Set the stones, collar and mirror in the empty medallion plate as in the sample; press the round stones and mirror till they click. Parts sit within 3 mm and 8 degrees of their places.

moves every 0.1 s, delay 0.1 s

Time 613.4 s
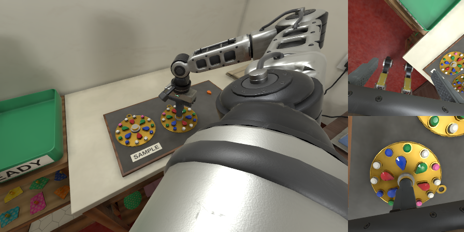C545 R507610362499600501414498550000e570527340 L411543285500600500550500587110e410505215 E440545

R502504499
R501489500499500499540
R501476501500500499540
R502465504500500500540
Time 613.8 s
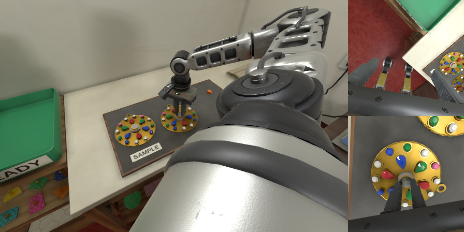C545 R507604361500600500414500550040e571526338 L411543284500600500550500587110e410505214 E440545

R504461508500500500540
R506459513500500500540e509499493
R507460514500500500530e506501495
R507465513e504501497
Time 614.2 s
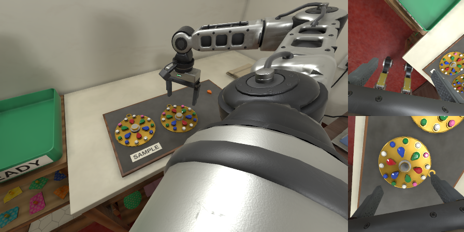C545 R509587366500600500414500550110e575525336 L411543284500600500550500587110e410505214 E440545

R505477509
R503489505
R501497502
hold
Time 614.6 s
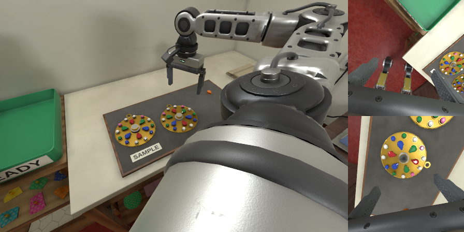C545 R511581368500600500414500550110e575525336 L412543284500600500550500587110e410505214 E440545

R500500500
hold
hold
hold
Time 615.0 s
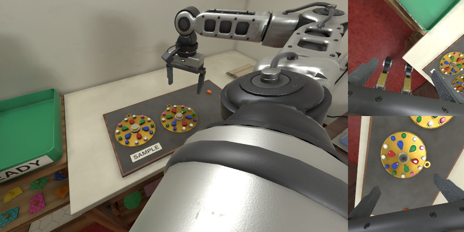C545 R511581368500600500414500550110e575525336 L411543284500600500550500587110e410505214 E440545

hold
hold
hold
hold
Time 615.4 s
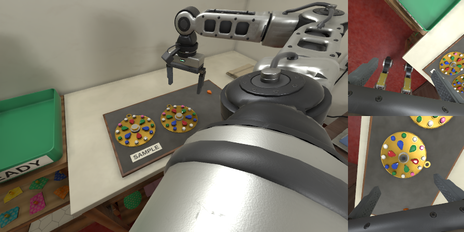C545 R511581368500600500414500550110e575525336 L411543284500600500550500587110e410505214 E440545

done
